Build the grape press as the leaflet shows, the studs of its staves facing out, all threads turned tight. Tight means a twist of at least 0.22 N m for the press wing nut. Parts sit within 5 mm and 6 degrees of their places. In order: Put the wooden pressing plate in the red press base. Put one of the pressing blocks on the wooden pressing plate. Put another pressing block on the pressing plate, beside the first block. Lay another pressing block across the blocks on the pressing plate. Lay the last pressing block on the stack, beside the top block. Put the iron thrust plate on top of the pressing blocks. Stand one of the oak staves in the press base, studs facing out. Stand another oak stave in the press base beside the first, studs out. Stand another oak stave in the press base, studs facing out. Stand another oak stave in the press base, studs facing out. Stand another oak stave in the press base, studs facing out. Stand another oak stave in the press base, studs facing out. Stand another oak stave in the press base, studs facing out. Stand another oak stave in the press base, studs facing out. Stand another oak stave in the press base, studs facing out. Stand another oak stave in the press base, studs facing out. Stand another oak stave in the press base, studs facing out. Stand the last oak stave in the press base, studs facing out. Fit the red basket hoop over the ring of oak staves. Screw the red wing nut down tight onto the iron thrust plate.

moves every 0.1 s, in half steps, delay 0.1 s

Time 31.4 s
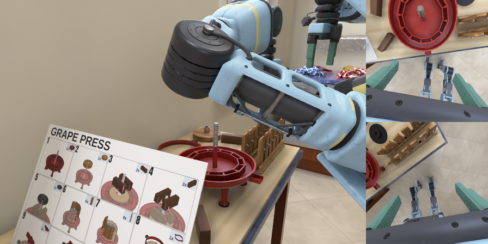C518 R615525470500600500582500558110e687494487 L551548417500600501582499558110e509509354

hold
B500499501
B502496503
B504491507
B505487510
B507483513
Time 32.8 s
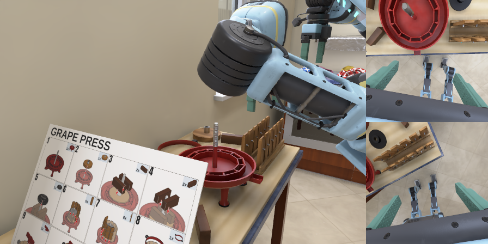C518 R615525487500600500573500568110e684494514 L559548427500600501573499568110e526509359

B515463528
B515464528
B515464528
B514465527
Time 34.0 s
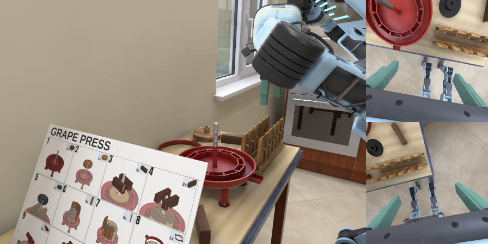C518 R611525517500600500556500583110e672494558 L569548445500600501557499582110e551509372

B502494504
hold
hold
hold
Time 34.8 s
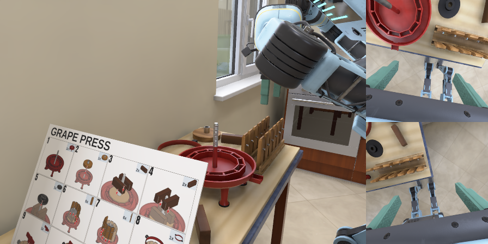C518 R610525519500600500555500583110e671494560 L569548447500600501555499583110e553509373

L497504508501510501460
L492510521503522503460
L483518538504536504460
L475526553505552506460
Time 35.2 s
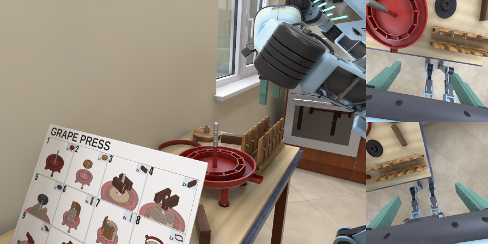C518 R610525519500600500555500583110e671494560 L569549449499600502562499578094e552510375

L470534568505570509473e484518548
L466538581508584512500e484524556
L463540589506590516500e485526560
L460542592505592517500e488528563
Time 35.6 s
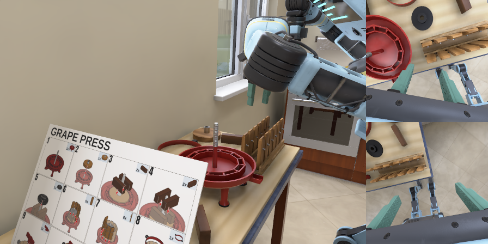C518 R610525519500600500555500583110e671494560 L562556463495600508592502538052e549514385

L460544592505594520500e491530560
L460544592503594521500e493532561
L461544593500594524500e497530565
L460544595500594527500e502526564
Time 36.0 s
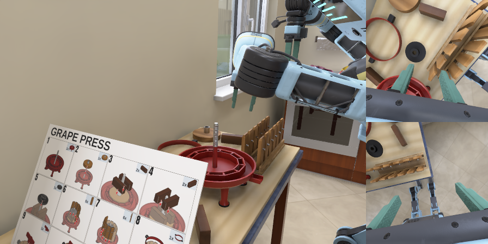C518 R610525519500600500555500583110e671495560 L553565483489598516594515469052e547521400

L458544593500592530500e505526561
L458542593499592531500e508528561
L461542593496590534500e513524567
L461544593494590535500e517526566
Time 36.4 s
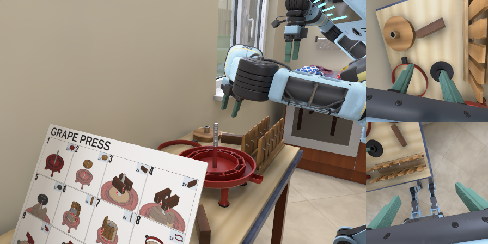C518 R610525519500600500555500583110e671494560 L545575504483595525546530417052e548527414

L460542592493590537500e521528573
L460540592493588539500e526528569
L461540590491584541500e533528573
L463538586490578539500
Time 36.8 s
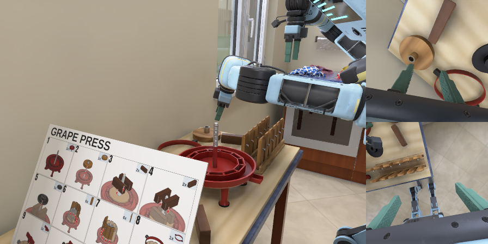C518 R610525519500600500555500583110e671494560 L536585524477592533475527407052e553533430

L466532575490568536500
L472528561493556531500
L480518543496538523500
L488510525497522514500
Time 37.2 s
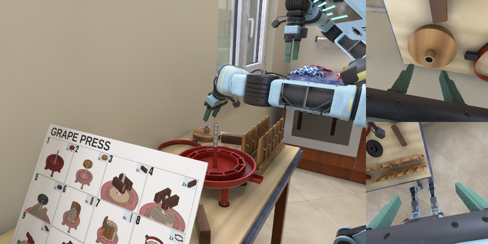C518 R610525519500600500555500583110e671494561 L529592541472588539427507432052e562540444

L494504511498510507500
L498500504
hold
hold
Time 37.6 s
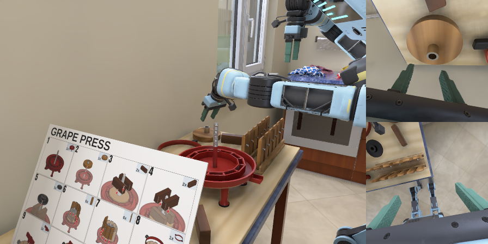C518 R610525519500600500555500583110e671494561 L528594544471587541420501440052e565541448

L496514498
L493530495500500503500
L493548495
L494554497
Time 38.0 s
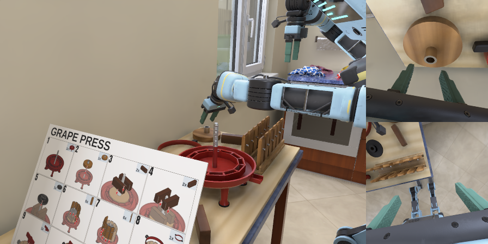C518 R610525519500600500555500583110e671494561 L527598543470586541420500440052e565543448

L499550499
L500538500
L500520500
hold
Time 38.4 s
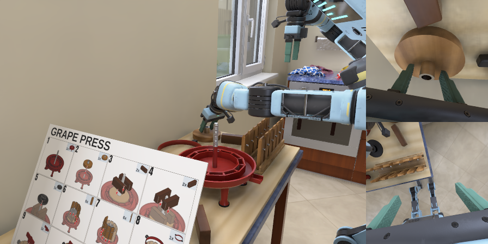C518 R610525519500600500555500583110e671494561 L526608543470586541420500440052e566549448

hold
L499498499499500501460
L499500499499500501460
L500502500500500500460
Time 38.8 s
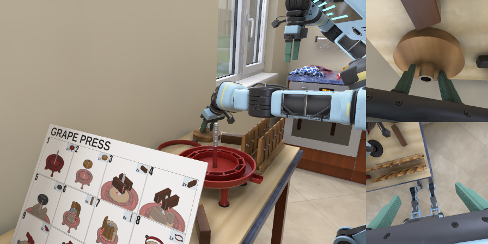C518 R610525519500600500555500583110e671494561 L526608543469586540420499440039e566549448

L501502501500500500469
L500502500
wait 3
L500488500
L500470497e492476494
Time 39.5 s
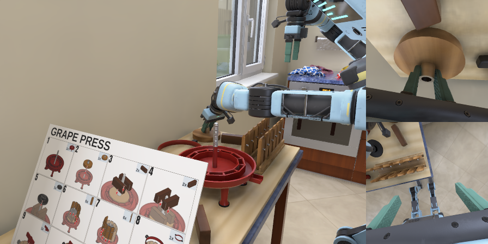C518 R610525519500600500555500583110e671494561 L526608543469586540420499440027e566549448

L498438489e480456481
L500414473500498500500e469444466
L499402452500494500500
L498404431499492499500
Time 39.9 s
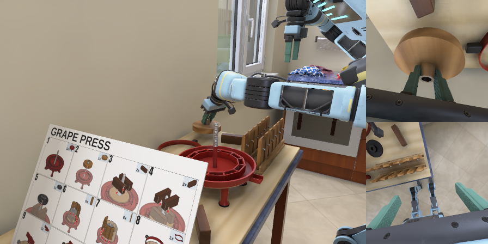C518 R610525519500600500555500583110e671494561 L526594539468586540421499439027e562541444

L499416411500490497500
L498426398501488499500e456446399
L496440389500488500500e466450395
L497448385497488500500
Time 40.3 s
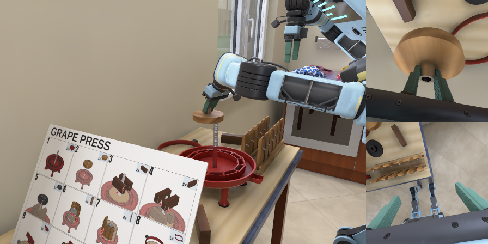C518 R610525519500600500555500583110e671494561 L525576519466586537426500433027e551529425

L499452384499486499500
L499452384499486499500
L497454382500486500500
L497456382500486500500e503482394
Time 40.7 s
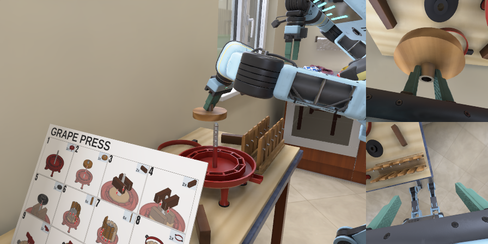C518 R610525519500600500555500583110e671494561 L525566493463587533433500426027e547522402

L497454382500488500500e511480394
L497454382500488500500
L497454382500486500500
L497454382500486500500
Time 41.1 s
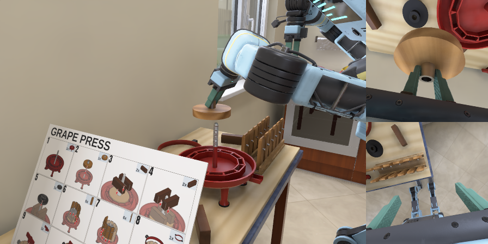C518 R610525519500600500555500583110e671495560 L525557468460587529441500419027e548519378

L497454382500486500500
L497458385500486500500
L498474401501488501500e536510424
L499494422500490503500
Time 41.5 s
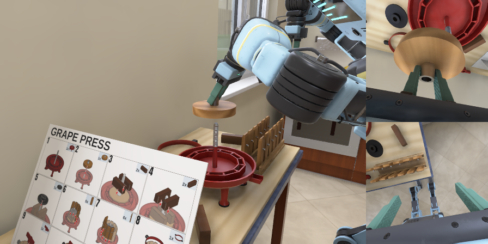C518 R610525519500600500555500583110e671495560 L524548443457586526449500414027e555521357

L499510452
L499520479500498500500
L499514496
L500504500
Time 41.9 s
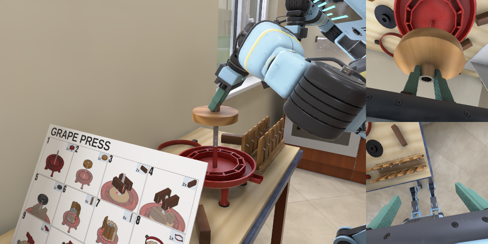C518 R610525519500600500555500583110e671494561 L524551434455586524453500412027e559524348

hold
hold
L506508500
L507522502
L506538500
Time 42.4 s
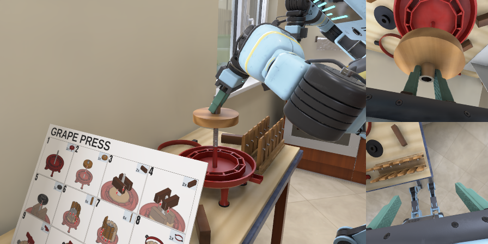C518 R610525519500600500555500583110e671494561 L525553434455586524453500412027e559525347

L503550500
L500566500
L500578500
L500584500
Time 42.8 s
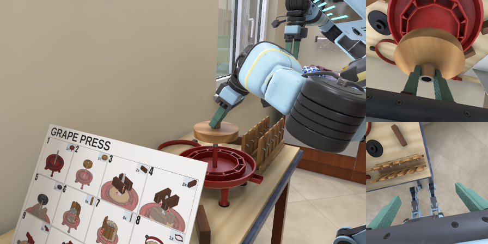C518 R610525519500600500555500583110e671494561 L525566434455586524453500412027e559529346

L503582500
L503578500e502516496
L501570499
L500550500
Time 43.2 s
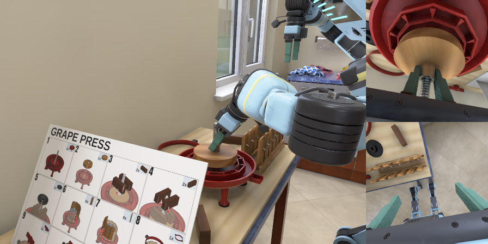C518 R610525519500600500555500583110e671495561 L525584434455586524453500412027e559534345

L501532499
L503514500
hold
hold
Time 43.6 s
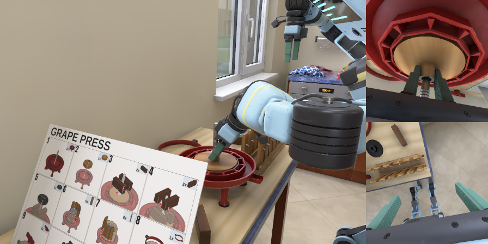C518 R610525519500600500555500583110e671495560 L525590434455586524452500412027e559537345

hold
L500500500499500499517
hold
L500500500500500500500
hold
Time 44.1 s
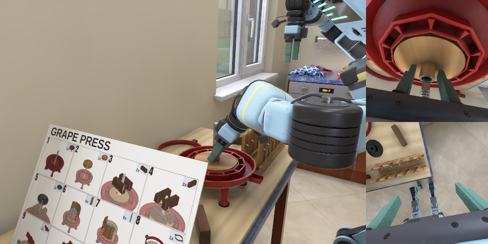C518 R610525519500600500555500583110e671495560 L525590434456586523453500412044e559537345

L499494499
L500482500
L499456501
L499428501501498499500
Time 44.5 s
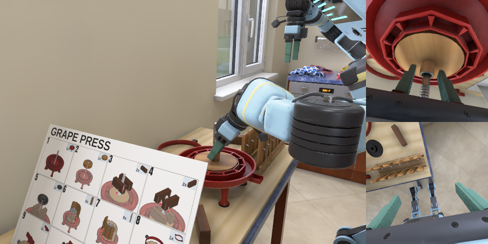C518 R610525519500600500555500583110e671495560 L525587434455586524453500412044e559536345

L490418501505488493500
L477424505510472488500
L459444508516454479500e485472531
L445472508521436473500e480478537
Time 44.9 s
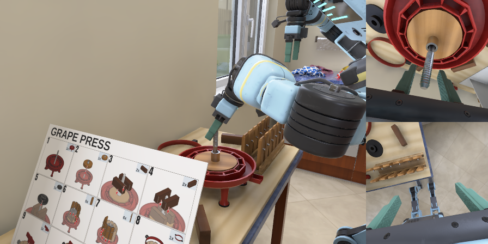C518 R610525519500600500555500583110e671495560 L521571435458588523467508406044e558532347

L436494505524422470504e480484537
L436512499524418467500
L438518495521416470500
L438518489517414471500
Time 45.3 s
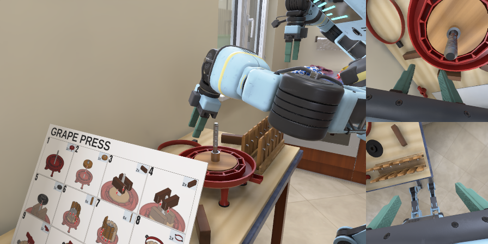C518 R610525519500600500555500583110e671494560 L508570435469594517528526408048e554528355

L440518485515414472500
L441518481512414475500e487498533
L444518475511414476500e486492538
L444516472508412479500
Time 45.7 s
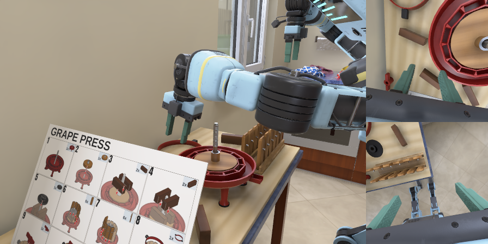C518 R610525519500600500555500583110e671495560 L494575431481598510583522449048e550529363

L446522468505412479500
L448530461502412479500
L451546458499414482500
L455568457496420484500
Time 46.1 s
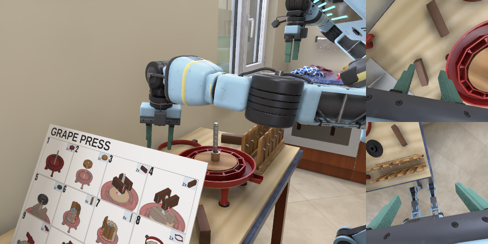C518 R610525519500600500555500583110e671494560 L483580424493600504599507514048e547530372

L465582465496436490500
L477586475497458494500e492536527
L488574487497478497500e496528520
L495550494e500518511
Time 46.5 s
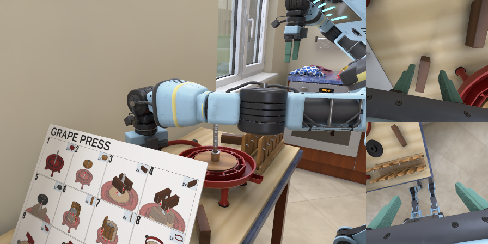C518 R610525519500600500555500583110e671495560 L476598417500600500585500553048e545537381

L499526499
L501512499500500500500
hold
hold
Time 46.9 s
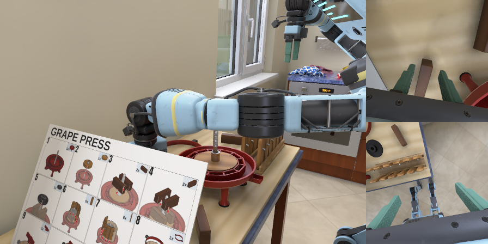C518 R610525519500600500555500583110e671494561 L476603416500600499584500555048e545540383

hold
hold
L500512497
L500526494501500501500
L500534494
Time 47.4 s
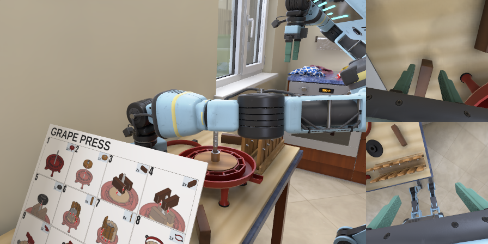C518 R610525519500600500555500583110e671494561 L476605416500600500584500555048e545541383

L500532497500500500460
L500520500500500500460
L499508501500500500460
L500502500500500500467
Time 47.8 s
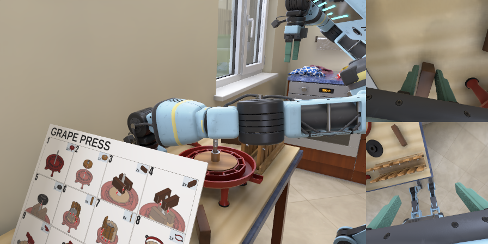C518 R610525519500600500555500583110e671494561 L476611415500600500584500555027e545544382

hold
hold
L500500500
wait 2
L501484499
L503464497500502500500
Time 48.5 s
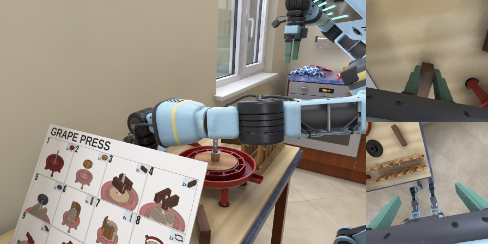C518 R610525519500600500555500583110e671494561 L476611416500600500584500555025e545544382

L509438495500504500500
L519416491500508500500
L536402480500514500500e514452441
L552398471499520499500e521452429
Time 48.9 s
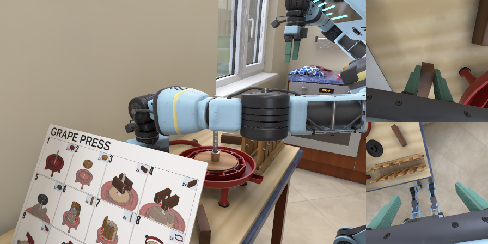C518 R610525519500600500555500583110e671494561 L478598414499600500586501552025e545538377

L571404467499528499500e531462419
L582412471499534499500e537470419
L593424477499542499500
L602430487500548497500
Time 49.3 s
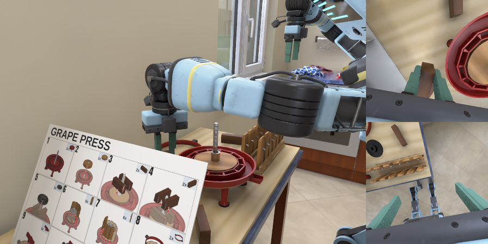C518 R610525519500600500555500583110e671495561 L493577408499600500594501534025e552529359

L606438506500552497500
L607446524499554499500
L601450551499556499500
L593458572497556497500e491476522
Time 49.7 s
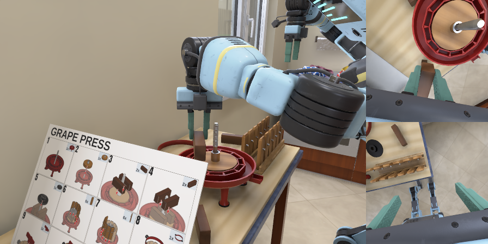C518 R610525519500600500555500583110e671495560 L515563409498600500600502496025e558528348

L582474588497554497500e480468546
L568494597500550497500e475474556
L552526588500538497500e474490557
L535554571501528499500e478504544
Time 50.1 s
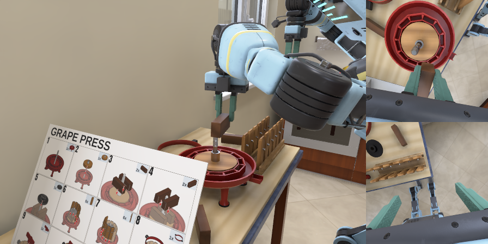C518 R610525519500600500555500583110e671495560 L533557427499600499590500457025e555523356

L518576543501516499500e486518521
L506586516e493526504
L501568504
L500542500
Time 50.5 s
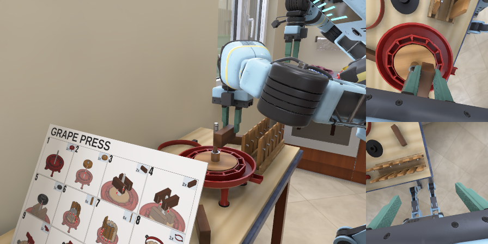C518 R610525519500600500555500583110e671495560 L538572437500600499584500445025e551526362

L500520500
hold
hold
L499508501500502500500
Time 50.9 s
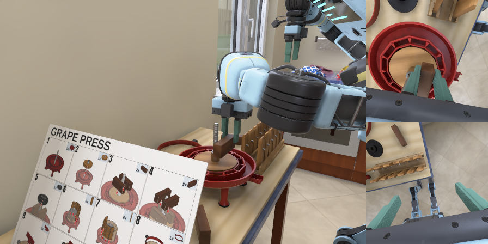C518 R610525519500600500555500583110e671495560 L538578437500600500584500445025e551528362

L497520503501502499500
L497530503
L499532501
L500530500
